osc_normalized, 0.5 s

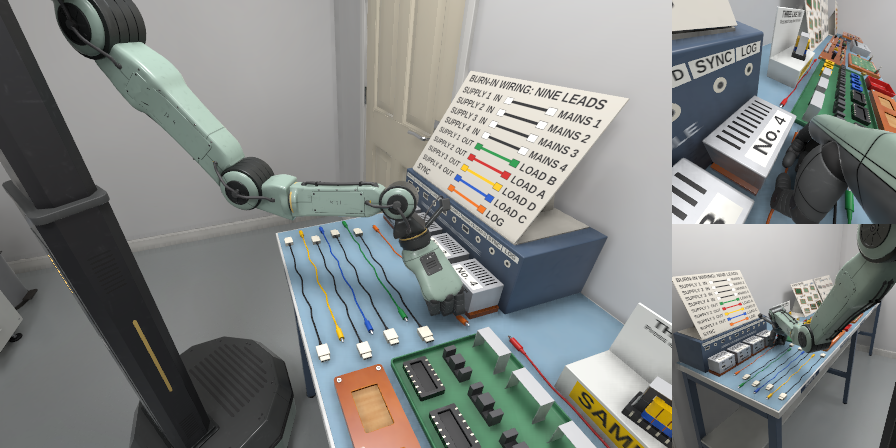R 343 -661 2, 33 1 -94, -51 -84 -19, 2, tips 22 41 129, 24 72 130, 8 52 90, -13 49 80. Base. Camera -209 -826 547, 64 55 -53, 63 -77 -4

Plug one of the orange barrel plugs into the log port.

[-0.103, 0.066, 0.001, 0.000, 0.000, 0.000, 0.96, 0.000, 0.000, 0.000, -0.004, 0.001, 0.008, 0.000, 0.000, 0.000, 0.000, 0.000, 0.000, 0.000, 0.000, 0.000]
